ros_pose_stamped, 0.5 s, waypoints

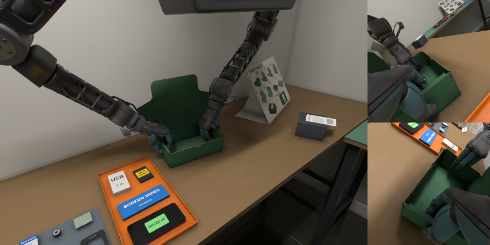R 147 -98 34, -4 -30 -95, 10 95 -30, 8, tips 15 35 123, 23 58 124, 6 58 123, -10 44 56. L 176 132 46, -5 -15 -99, 24 96 -15, 8, tips 17 -35 123, 23 -59 124, 6 -57 123, -10 -44 56. Base. Camera -444 401 513, 76 -45 -46, -53 -85 -4
right_pose: {position: {x: 0.1473, y: -0.0981, z: 0.0340}, orientation: {x: -0.052, y: -0.987, z: 0.153, w: 0.010}}
right_gripper: {position: 0.0085}
right_thumb: {thumb_x: 0.0153, thumb_y: 0.0346, thumb_z: 0.1231}
right_index: {index_x: 0.0232, index_y: 0.0585, index_z: 0.1242}
right_middle: {middle_x: 0.0063, middle_y: 0.0576, middle_z: 0.1226}
right_ring: {ring_x: -0.0100, ring_y: 0.0444, ring_z: 0.0560}
left_pose: {position: {x: 0.1761, y: 0.1322, z: 0.0460}, orientation: {x: -0.125, y: -0.989, z: 0.076, w: 0.014}}
left_gripper: {position: 0.0081}
left_thumb: {thumb_x: 0.0166, thumb_y: -0.0349, thumb_z: 0.1234}
left_index: {index_x: 0.0229, index_y: -0.0591, index_z: 0.1244}
left_middle: {middle_x: 0.0058, middle_y: -0.0568, middle_z: 0.1231}
left_ring: {ring_x: -0.0104, ring_y: -0.0438, ring_z: 0.0558}
base: {forward: 0.0000, left: 0.0000, turn_left: 0.000}

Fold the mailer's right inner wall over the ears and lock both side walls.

right_pose: {position: {x: 0.1481, y: -0.1009, z: 0.0477}, orientation: {x: -0.054, y: -0.998, z: 0.007, w: 0.002}}
right_gripper: {position: 0.0000}
right_thumb: {thumb_x: 0.0153, thumb_y: 0.0432, thumb_z: 0.1205}
right_index: {index_x: 0.0232, index_y: 0.0598, index_z: 0.1242}
right_middle: {middle_x: 0.0061, middle_y: 0.0579, middle_z: 0.1235}
right_ring: {ring_x: -0.0099, ring_y: 0.0431, ring_z: 0.0557}
left_pose: {position: {x: 0.1720, y: 0.1297, z: 0.0515}, orientation: {x: -0.061, y: -0.997, z: 0.037, w: 0.010}}
left_gripper: {position: 0.0000}
left_thumb: {thumb_x: 0.0157, thumb_y: -0.0398, thumb_z: 0.1225}
left_index: {index_x: 0.0230, index_y: -0.0591, index_z: 0.1240}
left_middle: {middle_x: 0.0058, middle_y: -0.0574, middle_z: 0.1236}
left_ring: {ring_x: -0.0104, ring_y: -0.0409, ring_z: 0.0636}
base: {forward: 0.0000, left: -0.0001, turn_left: 0.000}
